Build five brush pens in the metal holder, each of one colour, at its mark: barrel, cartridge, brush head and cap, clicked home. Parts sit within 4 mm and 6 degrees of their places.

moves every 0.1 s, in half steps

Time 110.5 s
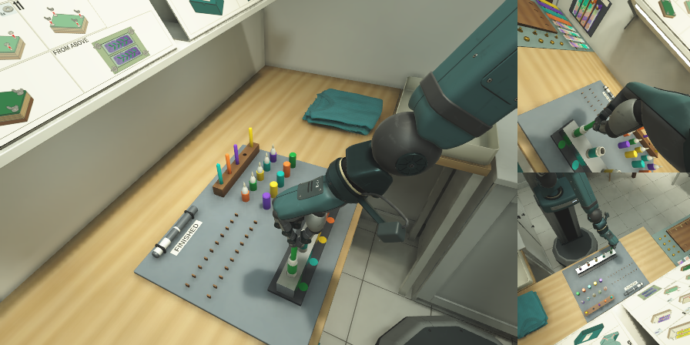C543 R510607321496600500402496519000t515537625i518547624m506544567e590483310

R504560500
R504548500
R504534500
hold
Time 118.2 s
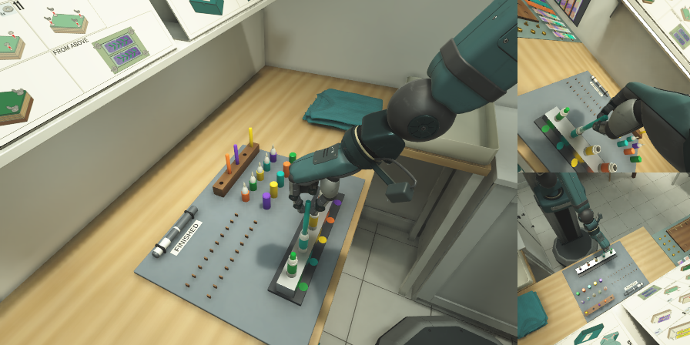C543 R517600334496600502404496529000t515536624i517556626m506545562e598478313

hold
Rt502509498
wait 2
R500500500t501504499i500495499
Rt500500499i500499500
R500500500t500498500i500502500
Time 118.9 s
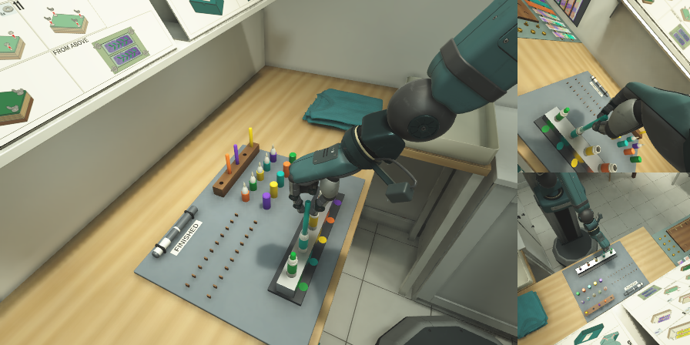C543 R517600334496600502404496529000t515536625i516557626m506545562e598478313

R500496500t500496500i500504500
R500480500t500496500i500505500
R500466500
R502460501500502500500m500499505
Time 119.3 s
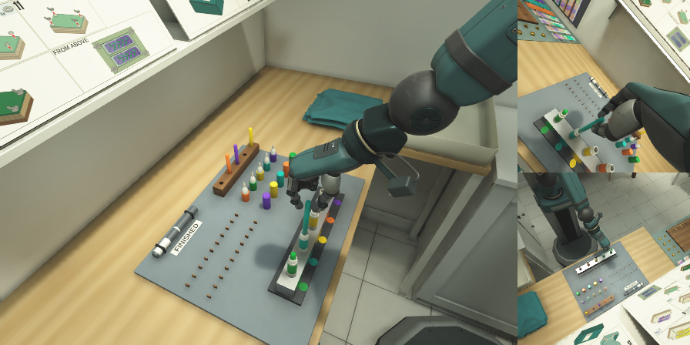C543 R517596334496600502404496529007t515532624i516562626m506545562e601477312

R501462503499502502500i499501500m500499504
R499476502m500499508
Ri499500499m500500504
Rm500500503
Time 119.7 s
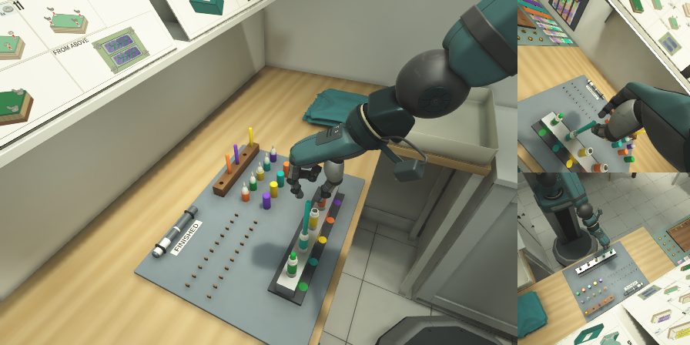C543 R517591334496600501405496529007t515531624i515563626m507543570e605475311

Rm500500502
Rt500505500i500496500m500500505
hold
Rt500505500
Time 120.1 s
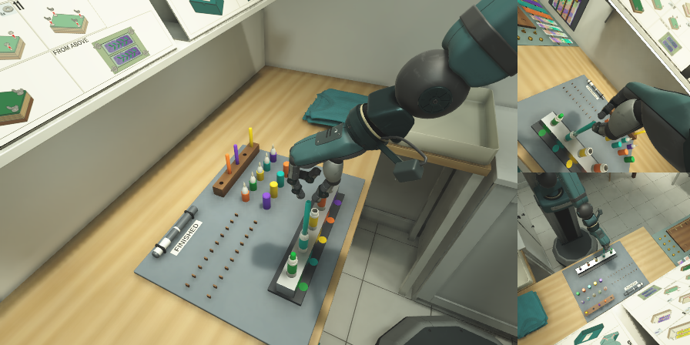C543 R517591334496600501405496529001t515535624i516559625m507543574e605475311

Rt500505500i501495500
Rt500504500
Rt500504500i501495500
Rt500505500i501495500
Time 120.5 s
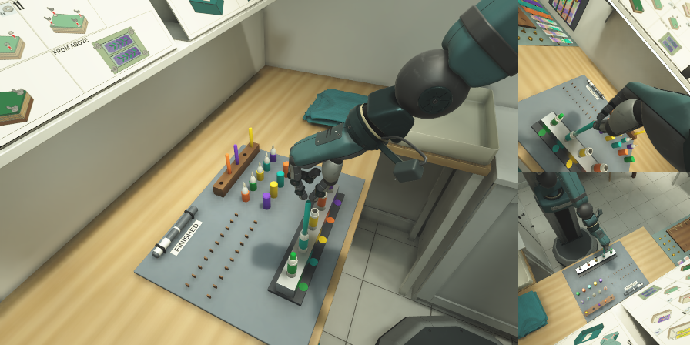C543 R517591334496600501405496529000t515540625i517555626m507544575e605475311

Rt500503500i500496500
Rt500505498i500495498m500500499
R502506501t500509497i501490497m500500497
R502512501t500507498i501494498
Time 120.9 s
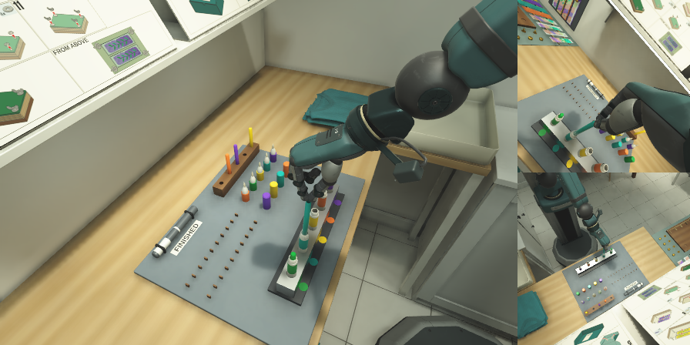C543 R517592334496600501405495529000t515542624i516552626m507544573e605475311

R500516500t500505499i501495499m500500497
R500518500m500500497
R503522499t501507498i501495498
R503532499t501510497i501491497m500500497
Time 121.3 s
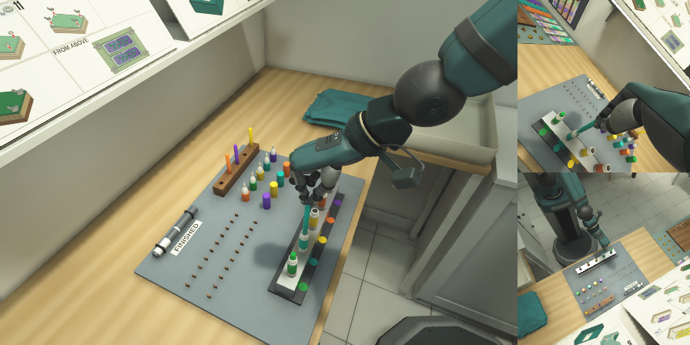C543 R517595334495600502405495529000t515541625i517551626m507544570e603476312

R502542501i501492497m500500497
R503552499t501504499i501497499m500500499
R503562499m500500501
R503566499t501502500i500499500m500500504
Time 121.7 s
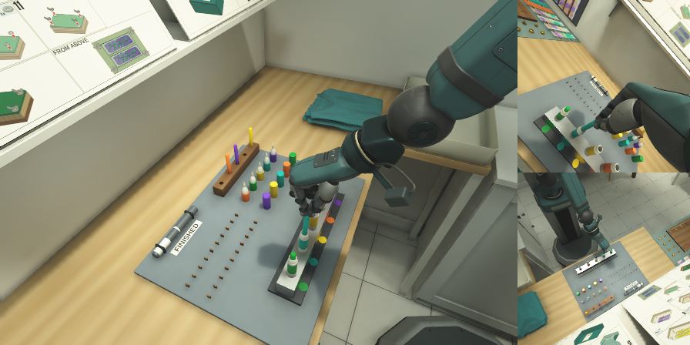C543 R517603334495600502405495529000t515541625i517551625m507544568e597479313

R502566501m500500504
R502562501t501507498i500496498m500500504
R503554499t501509497i501492497m500500499
R503542499t502509497i502490497m500500497
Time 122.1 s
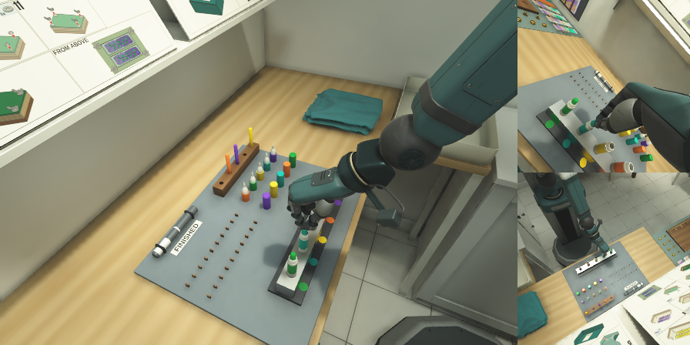C543 R517613334495600502405495529000t514543624i516553626m507544571e589484316

R503528499t502510497i502488496
Rt502508498i502489497m500500497
Rt501507498i501491497m500500497
R503522499498500496500
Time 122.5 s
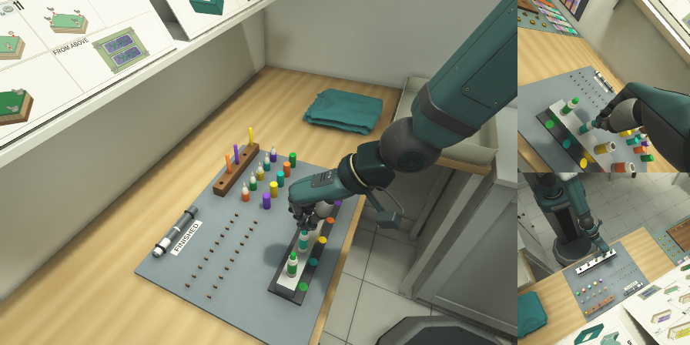C543 R517613334495600502405494530000t514542625i516552626m507544567e588485316

Rt502506498i501493498
Rt502505498i501495498m500500502
R502518501499500497500
R499502509499502497500t501501499i500499499m500500504
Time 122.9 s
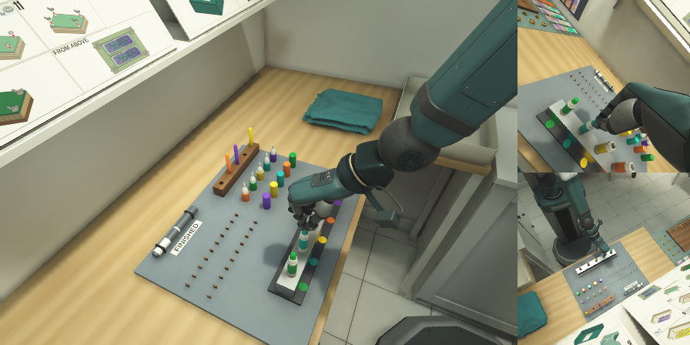C543 R517613335495600501405495530000t514541625i517551625m507544568e588485316

R494484525499504497500t501493500i499508501m500500504
R482482557500510500500t501488500i498514501m500500505
R473488587500516500500i498517501
R470498602500518500500i499511499
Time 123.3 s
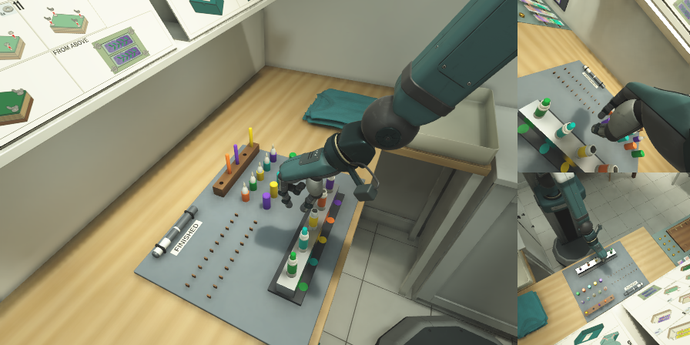C543 R513610348497600501408496538008t515530625i515564626m507544574e589485320

R469502604500518500500i500504499
R471502605500516500500
R470502607500516500500
R470502607502514501500
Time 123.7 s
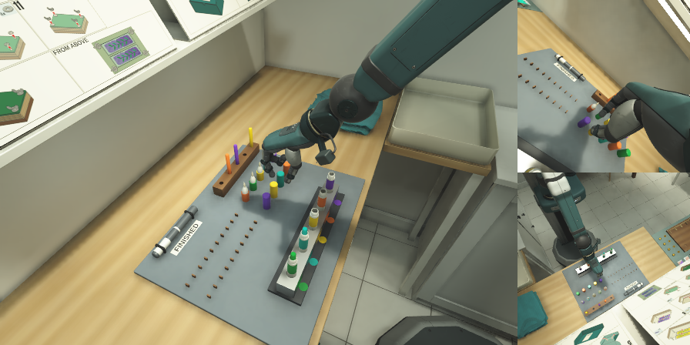C543 R506611369497600501413497549011t515529625i515565626m507544574e585491329

R471502605502514501500
R471502605502514501500
R471502605500512500500
R471502605500512500500
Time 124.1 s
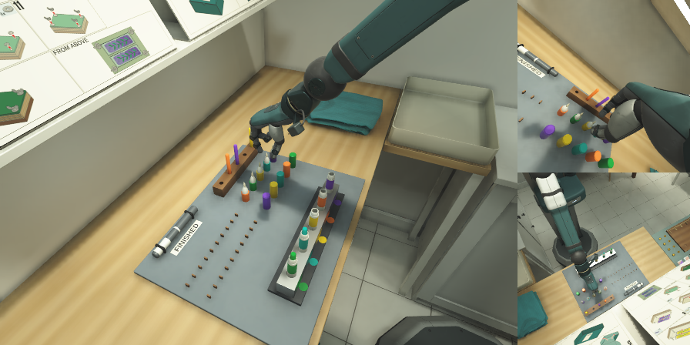C543 R499611391498600501418497557011t515529625i515565626m507544574e581499338

R471502605502512501500
R472502603502510501500
R472502603502510501500
R474502593502508501500
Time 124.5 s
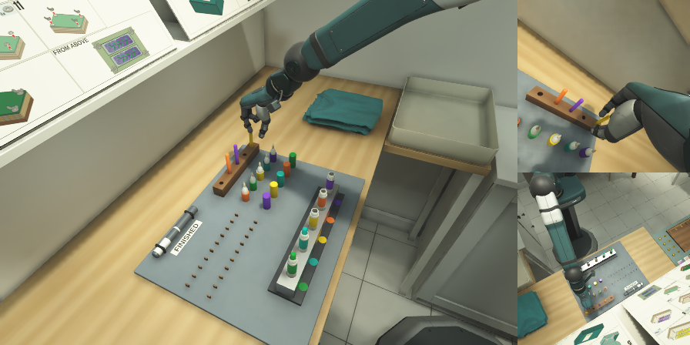C543 R493611412498600502422497563011t515529625i515565626m507544574e578512347

R477502580502508501500
R483502560
R489502540502504501500
R494500520
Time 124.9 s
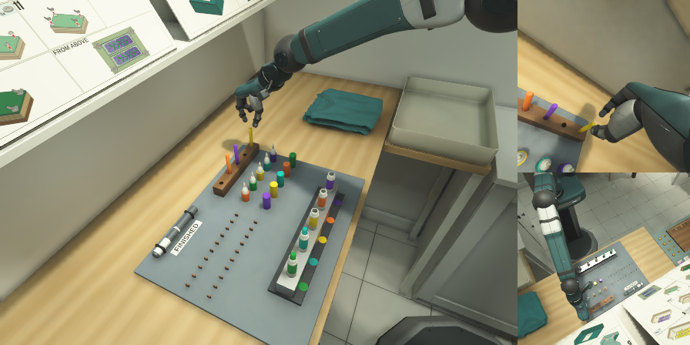C543 R490612423498600502425497566011t515529625i515565626m507544574e576523353

hold
hold
R501500498500500500500
R500502500
R500516500
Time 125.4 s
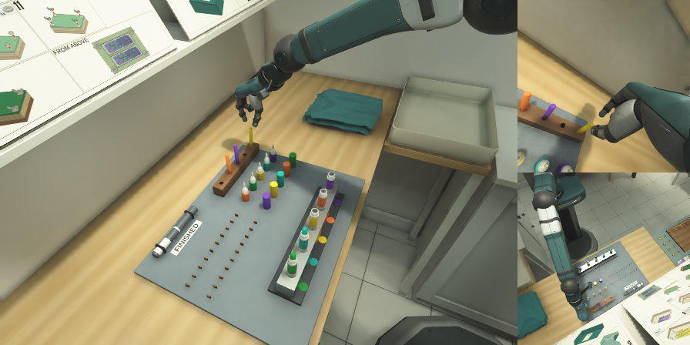C543 R490612424497600502425497566011t515529625i515565626m507544574e576524354

R501530498
R501540498
R500542500
R500536500
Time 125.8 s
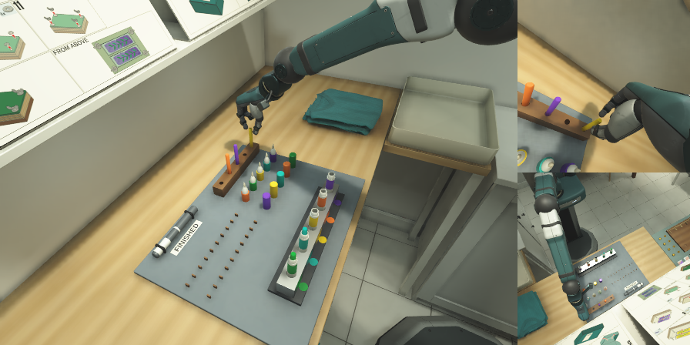C543 R490619423498600502425497566011t515529625i515565626m507544574e575528355

R500526500
R500512500
hold
hold
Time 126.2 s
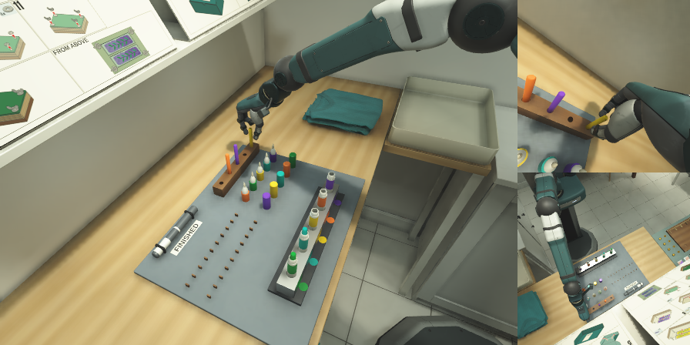C543 R490623423497600502425497566011t515529625i515565626m507544574e574530355

hold
Rt500507500i500494500
hold
Rt500507500i500494500
Rt500506500i501494500
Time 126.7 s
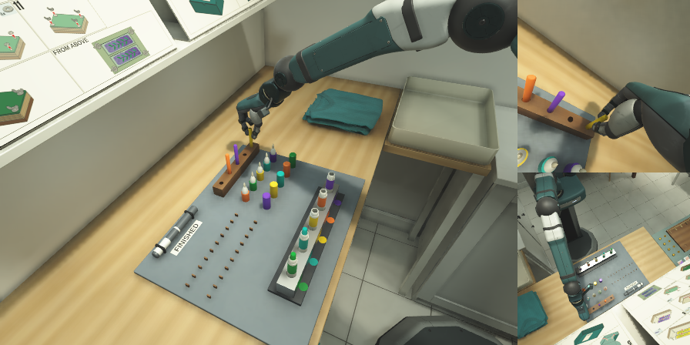C543 R490623423497600502425497566001t515535625i516559626m507544574e574530355

Rt500505500i501494500
Rt500502499i500497499
Rt501506497i501494497m500500499
Rt501509496i502491496m500500497
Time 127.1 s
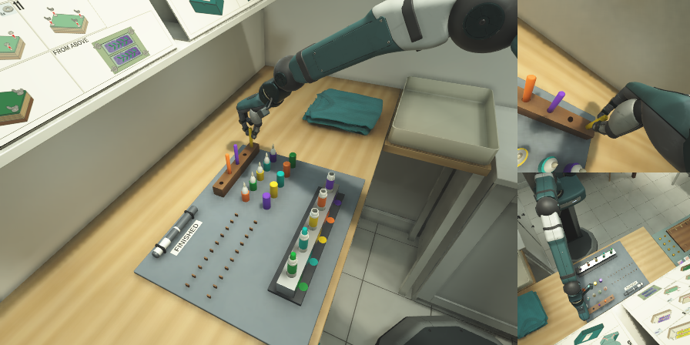C543 R490623423497600502425497566000t515536624i516557625m507544573e574530355

R500488500
R502462501m500500497
R504438493m500500497
R510422480500498500500m500500497
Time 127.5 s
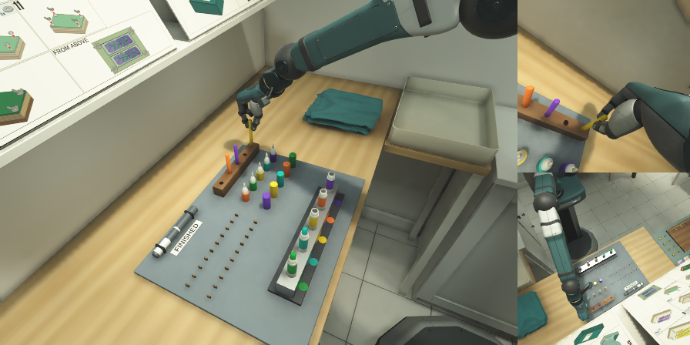C543 R490614423497600502425497566000t515537624i517557625m507544569e575525354

R519428455500496500500
R532446428500494500500m500500497
R540464407500492500500
R544472402498492499500
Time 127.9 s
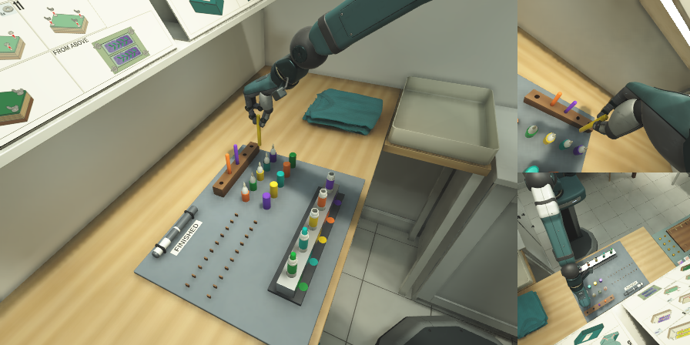C543 R497603407497600503422496562000t515537624i517557625m507544566e581506346

R543474399498492499500m500500497
R543476399498490499500
R544476398498490499500
R543474399498490499500m500501498
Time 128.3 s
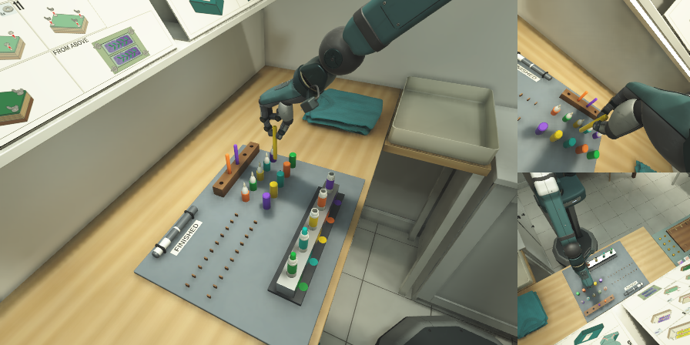C543 R507598386496600502418496557000t515537624i517557625m507544564e589491335

R543474399498488499500
R543476399499488497500
R542476397498488499500
R541474398498488499500
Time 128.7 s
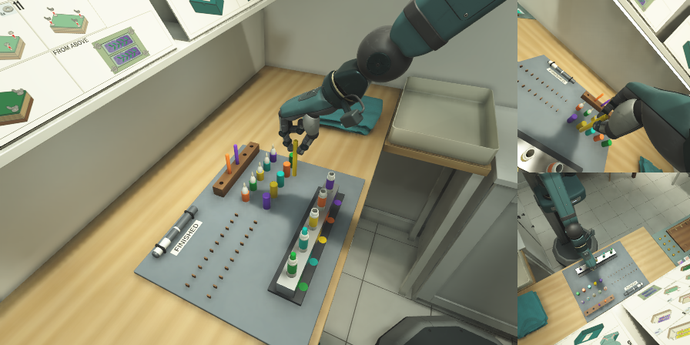C543 R516592366496600502413496549000t515537624i517557625m507545563e598481324

R540478404498486499500
R534484413499486497500
R524498432498490499500
R512516463
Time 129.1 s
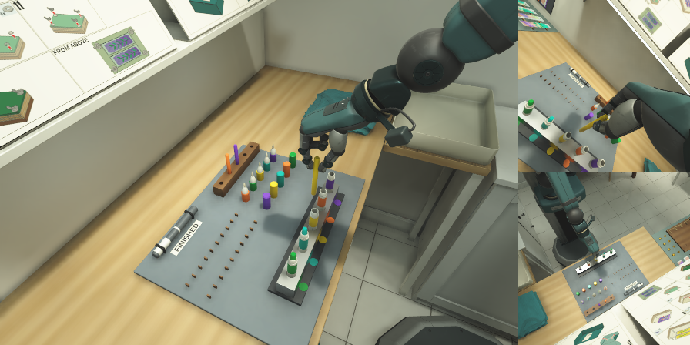C543 R523590350496600502409496542000t515537624i517557625m507545563e607475315

R502522485498498499500
hold
Rt502508498
hold
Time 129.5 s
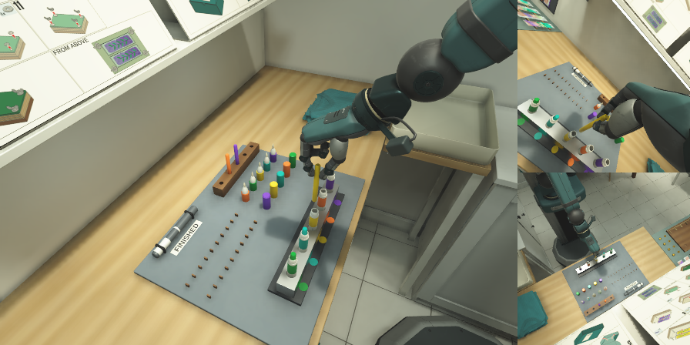C543 R523593349497600501409497542000t516537624i517557625m507545563e606475315

hold
hold
R504512493501498503500
R509524489504496505500
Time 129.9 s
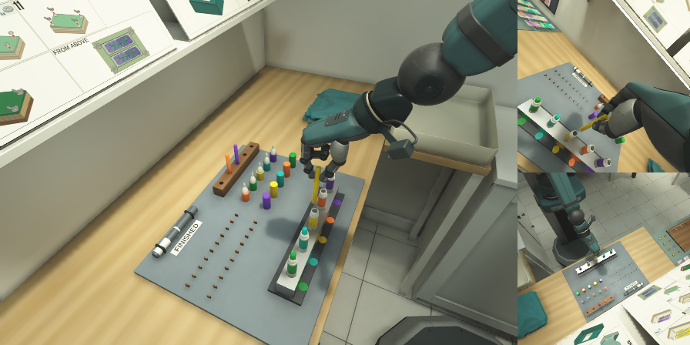C543 R524594348496600502409495541000t516537624i517557625m507545563e605475315

R508528491
R503522495
R501516498501500503500
R500514500
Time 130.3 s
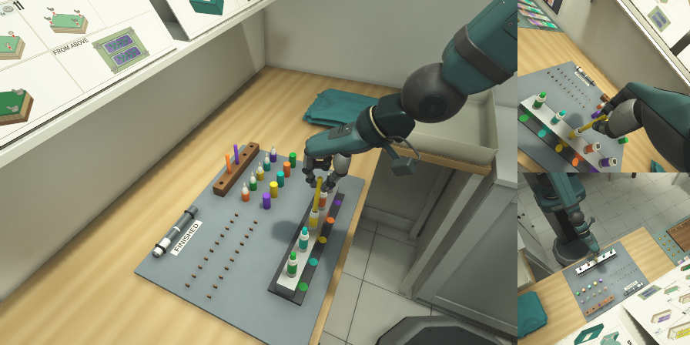C543 R524599347494600503409493540000t516537624i517557625m507545563e603477316

R500512500500500500500
R500510500
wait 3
Rt500504499i500496499
R500502500t500501500i500500501
Rt500498500i500502500
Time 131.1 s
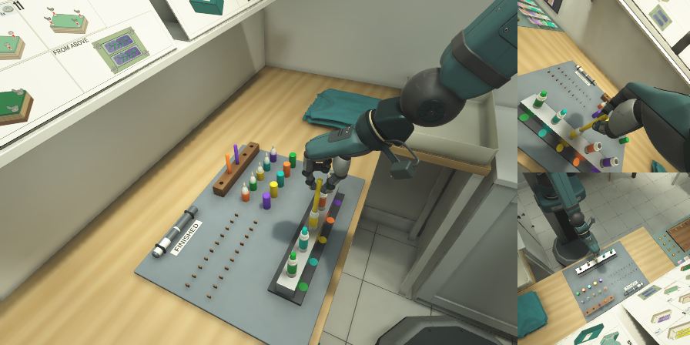C543 R524600347494600503409493540000t516536624i516558626m507545563e602477317

R500496500t500496500i500504499
R500482500t500496500
R500466500
R499458502t500498500m500499505
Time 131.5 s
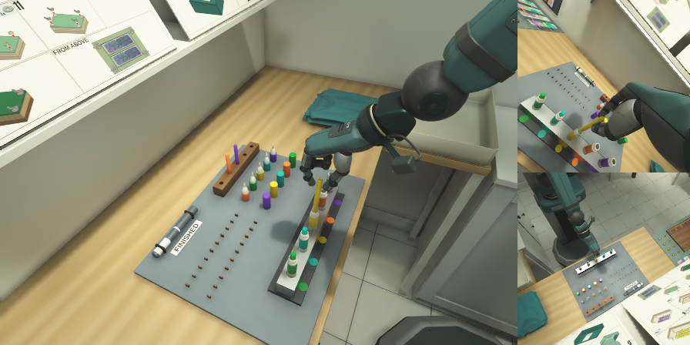C543 R524597347494600503409493540006t516533624i516561625m507545562e604476316

R499462502499502502500i499501501m500499506
R499478502
Rt499499500m500498504
Rm500498504
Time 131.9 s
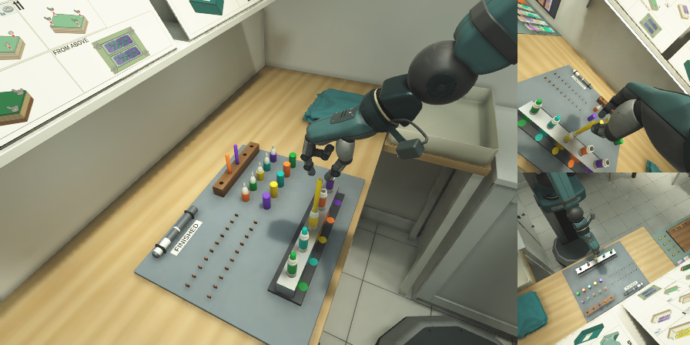C543 R524591347493600503409493541006t516532624i516563626m507543569e608474314

R500500500
Rt500505500i501493500m499501504
Rm499502503
Rt500505500i501493500
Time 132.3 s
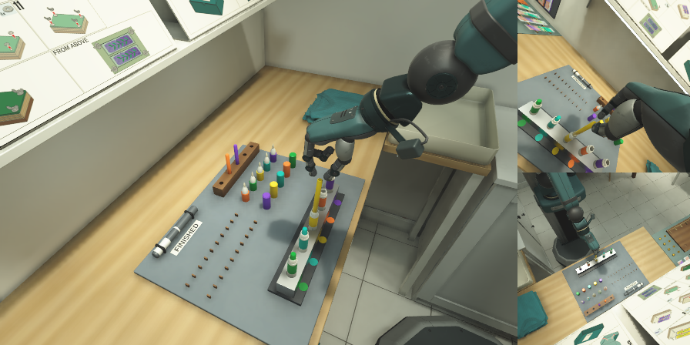C543 R524591347493600503409493541001t515534625i516558626m506543573e608474314

Rt500505500i501493499
Rt500505500i500494499
Rt500505500
Rt500505500
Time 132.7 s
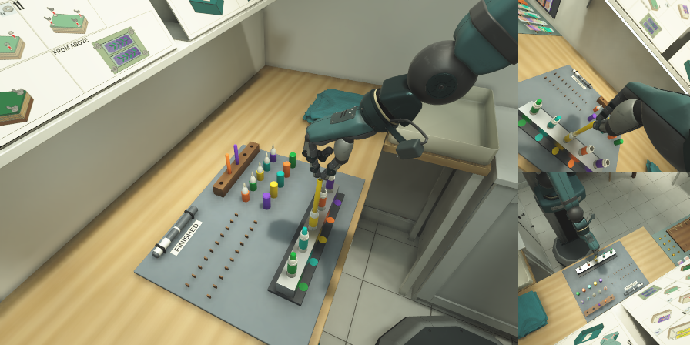C543 R524591347493600503409493541000t515539625i517552626m506544574e608474314

R502504501t500505499i501495499
R502510501t500505498m500500497
R500514500i501494498
R500518500m500500497
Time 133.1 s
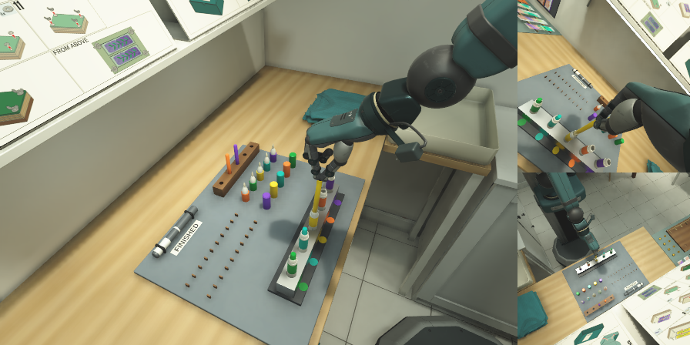C543 R524593348493600503409493541000t515540625i517551626m506544572e607475315

R503522499t501508497i501491497m500500497
R503528499t501509497i502490497m500500497
R500538500t501509497m500500497
R500550500499500497500m500500497
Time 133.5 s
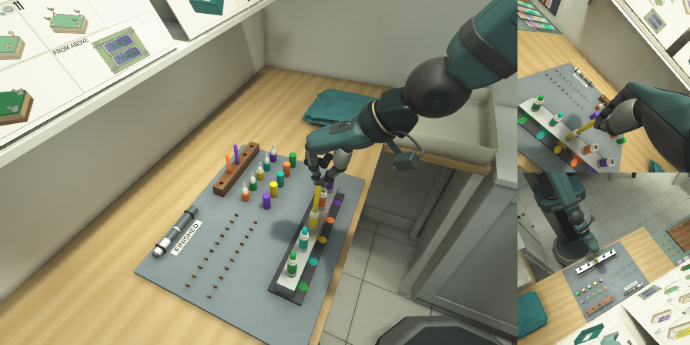C543 R524597348493600503409492541000t515541624i517551625m506544568e603476316

R502558501m500500497
R502562501m501500497
R503562499m501500497
R501560498
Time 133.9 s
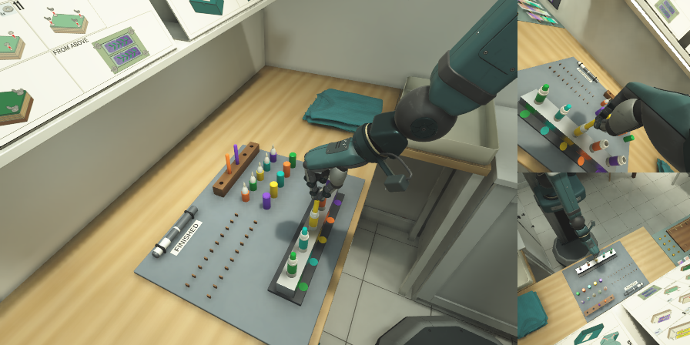C543 R524608348494600503409493541000t515541624i518551626m507544565e595481320

R501550498m500501498
R503538499
R503524499
R504522498
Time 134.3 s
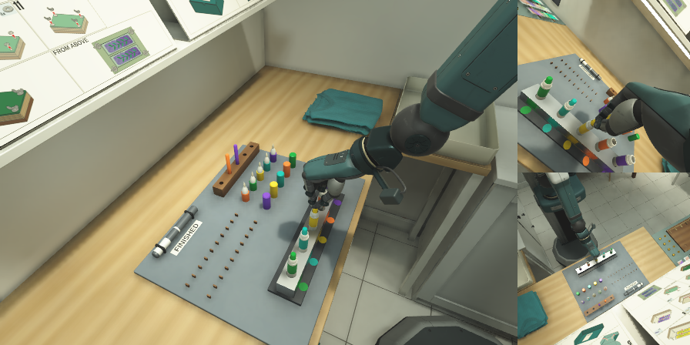C543 R524613348493600503409492541000t515541624i518551626m507545563e591484322

hold
hold
R499496502
R492476509499502497500t501504498i500497498m500500502
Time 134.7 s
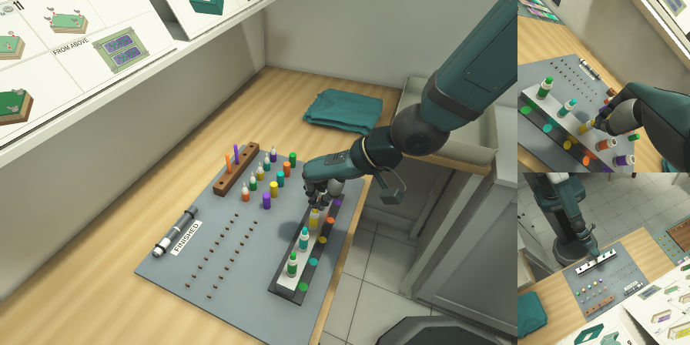C543 R524612348494600503409493541000t515541624i518551626m507545563e592484321

R467468533498504499500t501494500i499507500m500499506
R445472557498506499500t500488500i497516501m500497509
R429488571500506500500i498514500m500499508
R423502576500506500500m499500506
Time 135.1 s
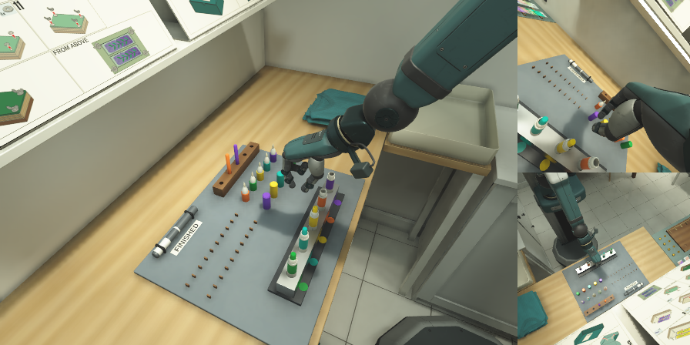C543 R514607358495600502411494544006t515531624i516563626m507542571e590485324

R424508575500506500500m500500502
R426508576500506500500m500501501
R424508578500506500500
R424508578500506500500
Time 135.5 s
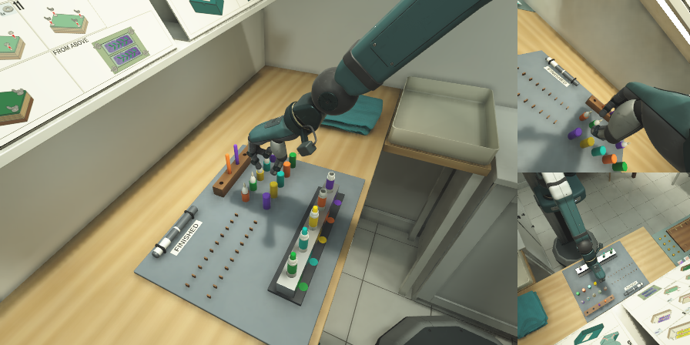C543 R498609373496600502413496548011t515529624i515566625m507544574e581496331

R424510578500504500500
R426510576500504500500
R433508568500504500500
R442506561500504500500
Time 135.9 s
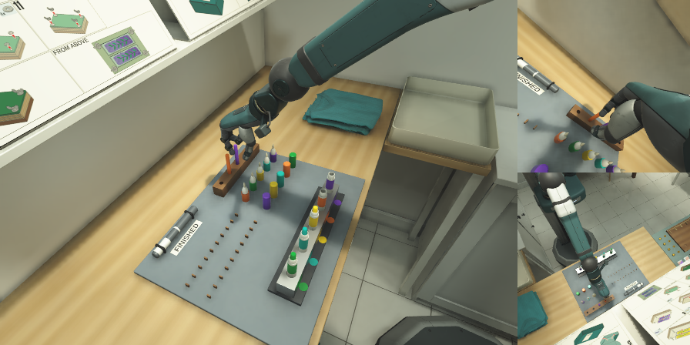C543 R482611389497600501414497551011t515528624i515566625m507544574e573510339

R457504546
R472504529
R486502515
hold
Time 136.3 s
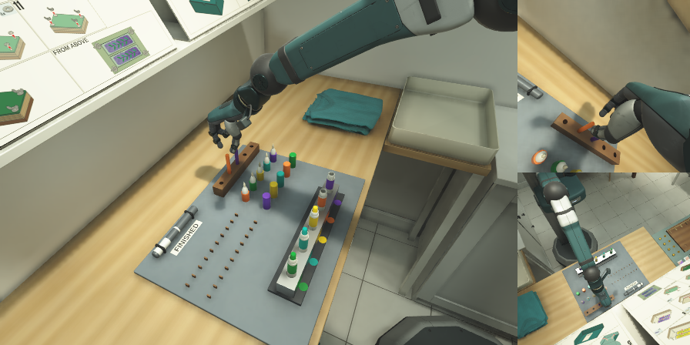C543 R476612395498600501415497552011t515528624i515566625m507544574e570519342

hold
hold
R501514498
R502530497
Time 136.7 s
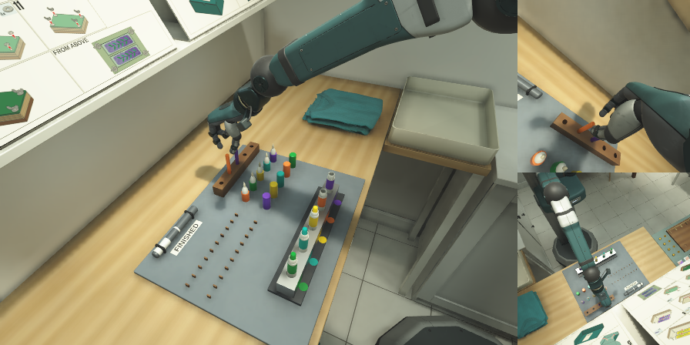C543 R476614395497600502415497552011t515528624i515566625m507544574e570519342

R502542497
R503542499
R500534500
R500526500
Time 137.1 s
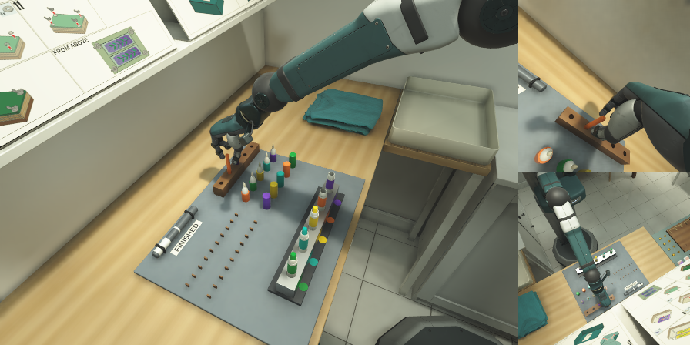C543 R476622395497600502415497552011t515528624i515566625m507544574e568524343

R500514500
hold
hold
hold
Rt500505500i500496500
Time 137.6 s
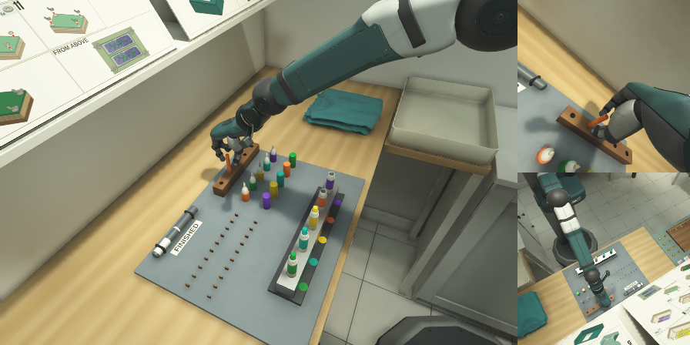C543 R476623395497600502415497552011t515529624i515566625m507544574e568525343

hold
Ri500496500
Rt500504500i500495500
Rt500504500
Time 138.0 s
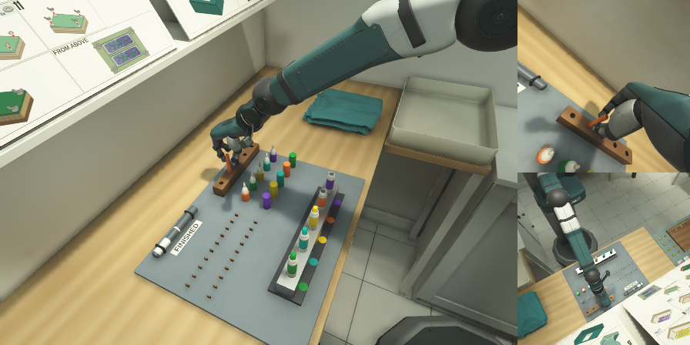C543 R476623395497600502415497552003t515534624i515560625m507544574e568525343

Ri500495500
Rt500504500i501495500
Rt500501500i500499500
Rt501504498i501496498m500500499
